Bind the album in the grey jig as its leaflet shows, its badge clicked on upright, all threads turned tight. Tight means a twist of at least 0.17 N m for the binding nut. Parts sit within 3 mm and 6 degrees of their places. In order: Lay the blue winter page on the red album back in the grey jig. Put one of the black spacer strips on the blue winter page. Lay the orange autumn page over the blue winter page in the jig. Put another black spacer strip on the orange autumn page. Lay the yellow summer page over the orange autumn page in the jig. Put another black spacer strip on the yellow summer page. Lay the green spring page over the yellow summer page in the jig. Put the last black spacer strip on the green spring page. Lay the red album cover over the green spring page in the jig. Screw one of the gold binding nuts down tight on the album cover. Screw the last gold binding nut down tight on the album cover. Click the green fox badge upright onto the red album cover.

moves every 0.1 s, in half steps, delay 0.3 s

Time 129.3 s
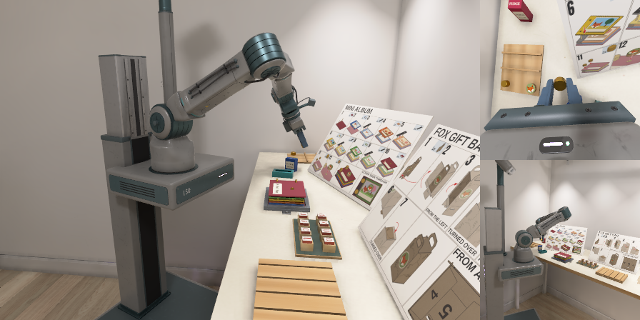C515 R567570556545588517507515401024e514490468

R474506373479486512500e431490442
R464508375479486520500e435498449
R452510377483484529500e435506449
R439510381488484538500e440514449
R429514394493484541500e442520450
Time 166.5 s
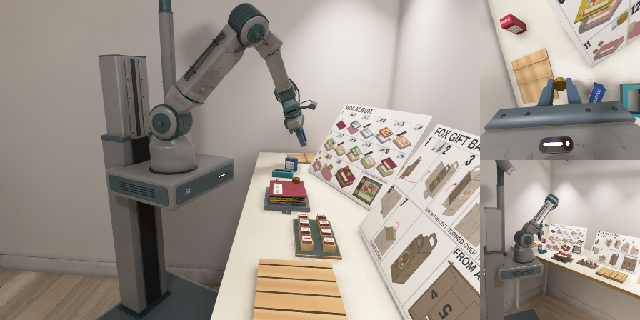C515 R567569561543589518477530407023e501465493

R463500375474478505500
R453506379475478507500
R442512383477476514500
R432516386478476523500
R424518391483474531500e454522417
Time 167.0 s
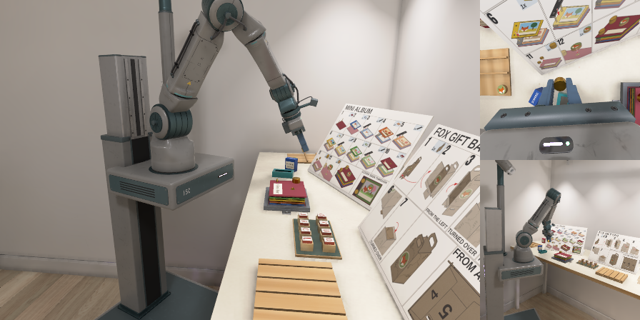C515 R559569527541591506498507400023e484458479

R415520398487474536500e456532412
R412524406492474537500e457536415
R412526419497474533500e458534428
R430524440500480525500
R454520461502486516500
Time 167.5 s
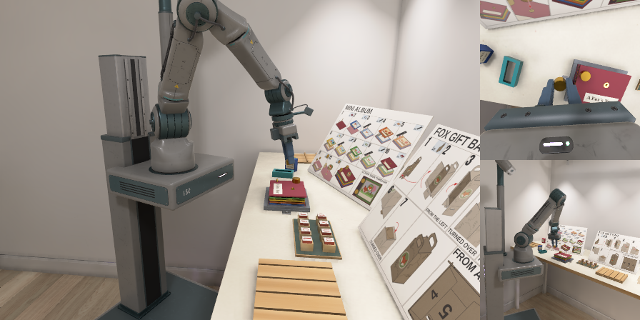C515 R537574497514599499522496402023e471463458

R477514483501492510500
hold
R500500500
hold
R503500501
